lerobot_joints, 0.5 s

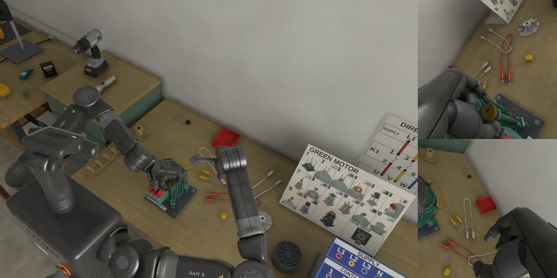R joints 129 69 -96 113 105 -73 13, 423 -252 351, 0 1 -100, 82 57 0, 20, tips 15 22 124, 15 71 125, 7 44 74, -10 40 66, -21 39 60. L joints 105 13 -95 121 61 -76 84, 362 -85 194, 0 0 -100, -86 50 0, 19, tips 15 -23 125, 15 -71 125, 6 -43 74, -9 -40 66, -22 -39 59. Torso joints 264. Base. Camera -146 -537 1225, 57 34 -75, 56 -83 5
{"right_j1.pos": 129.0, "right_j2.pos": 68.7, "right_j3.pos": -96.2, "right_j4.pos": 113.4, "right_j5.pos": 105.0, "right_j6.pos": -72.8, "right_j7.pos": 12.9, "right_grip.pos": 21, "right_thumb_x.pos": 15.5, "right_thumb_y.pos": 22.2, "right_thumb_z.pos": 124.1, "right_index_x.pos": 15.2, "right_index_y.pos": 71.3, "right_index_z.pos": 125.5, "right_middle_x.pos": 6.6, "right_middle_y.pos": 43.9, "right_middle_z.pos": 74.1, "right_ring_x.pos": -10.1, "right_ring_y.pos": 40.2, "right_ring_z.pos": 66.1, "right_little_x.pos": -21.4, "right_little_y.pos": 39.0, "right_little_z.pos": 59.8, "left_j1.pos": 105.4, "left_j2.pos": 12.5, "left_j3.pos": -94.7, "left_j4.pos": 120.6, "left_j5.pos": 61.5, "left_j6.pos": -76.1, "left_j7.pos": 83.9, "left_grip.pos": 20, "left_thumb_x.pos": 15.2, "left_thumb_y.pos": -23.3, "left_thumb_z.pos": 124.6, "left_index_x.pos": 14.9, "left_index_y.pos": -71.1, "left_index_z.pos": 125.3, "left_middle_x.pos": 6.1, "left_middle_y.pos": -43.3, "left_middle_z.pos": 74.2, "left_ring_x.pos": -9.5, "left_ring_y.pos": -40.1, "left_ring_z.pos": 66.0, "left_little_x.pos": -21.6, "left_little_y.pos": -39.0, "left_little_z.pos": 59.1, "t1.pos": 264.4, "forward.pos": 0.0, "left.pos": 0.0, "turn_left.pos": 0.0}

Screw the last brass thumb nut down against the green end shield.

{"right_j1.pos": 129.0, "right_j2.pos": 68.9, "right_j3.pos": -96.2, "right_j4.pos": 113.4, "right_j5.pos": 105.1, "right_j6.pos": -72.8, "right_j7.pos": 12.7, "right_grip.pos": 21, "right_thumb_x.pos": 15.5, "right_thumb_y.pos": 22.3, "right_thumb_z.pos": 124.1, "right_index_x.pos": 15.1, "right_index_y.pos": 71.2, "right_index_z.pos": 125.3, "right_middle_x.pos": 6.5, "right_middle_y.pos": 43.9, "right_middle_z.pos": 74.1, "right_ring_x.pos": -10.1, "right_ring_y.pos": 40.3, "right_ring_z.pos": 66.3, "right_little_x.pos": -21.2, "right_little_y.pos": 39.0, "right_little_z.pos": 59.8, "left_j1.pos": 105.2, "left_j2.pos": 14.0, "left_j3.pos": -94.0, "left_j4.pos": 123.5, "left_j5.pos": 61.6, "left_j6.pos": -77.1, "left_j7.pos": 85.1, "left_grip.pos": 20, "left_thumb_x.pos": 15.0, "left_thumb_y.pos": -23.2, "left_thumb_z.pos": 124.6, "left_index_x.pos": 14.6, "left_index_y.pos": -70.8, "left_index_z.pos": 125.3, "left_middle_x.pos": 6.0, "left_middle_y.pos": -43.9, "left_middle_z.pos": 74.1, "left_ring_x.pos": -9.5, "left_ring_y.pos": -40.1, "left_ring_z.pos": 66.1, "left_little_x.pos": -21.2, "left_little_y.pos": -39.1, "left_little_z.pos": 58.8, "t1.pos": 264.4, "forward.pos": 0.0, "left.pos": 0.0, "turn_left.pos": 0.0}
